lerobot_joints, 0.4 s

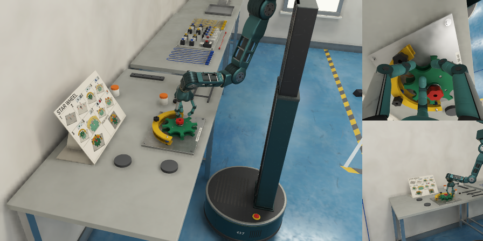R joints -43 13 90 -41 -105 -93, 395 196 76, 0 0 -100, -58 81 0, 40, tips 0 -26 151, 25 15 152, -25 15 152. Torso joints 820. Base. Camera 71 1688 1053, 18 -81 -56, -97 -23 2
{"j1.pos": -42.7, "j2.pos": 13.3, "j3.pos": 89.9, "j4.pos": -41.5, "j5.pos": -104.7, "j6.pos": -93.2, "grip.pos": 27, "thumb_x.pos": 0.0, "thumb_y.pos": -26.0, "thumb_z.pos": 150.8, "index_x.pos": 25.3, "index_y.pos": 14.6, "index_z.pos": 152.2, "middle_x.pos": -25.4, "middle_y.pos": 14.7, "middle_z.pos": 152.3, "t1.pos": 819.8, "forward.pos": 0.0, "left.pos": 0.0, "turn_left.pos": 0.0}

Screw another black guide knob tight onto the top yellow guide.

{"j1.pos": -37.2, "j2.pos": 15.6, "j3.pos": 86.6, "j4.pos": -40.9, "j5.pos": -100.1, "j6.pos": -96.8, "grip.pos": 29, "thumb_x.pos": 0.0, "thumb_y.pos": -29.9, "thumb_z.pos": 152.2, "index_x.pos": 26.1, "index_y.pos": 15.0, "index_z.pos": 152.2, "middle_x.pos": -25.5, "middle_y.pos": 14.7, "middle_z.pos": 152.2, "t1.pos": 819.8, "forward.pos": 0.0, "left.pos": 0.0, "turn_left.pos": 0.0}
